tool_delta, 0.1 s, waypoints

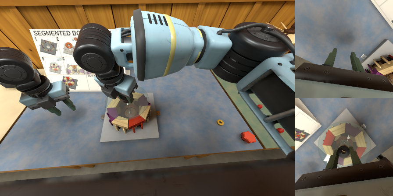R -81 313 239, 10 98 17, 90 -1 -43, 35. L -329 366 219, 0 100 0, 90 0 44, 43. Base. Head -4 53. Camera 456, 0 80 61, 100 0 0

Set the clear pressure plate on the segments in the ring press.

R499500506501501500465 L500500500500499500500 B500500500 E501499
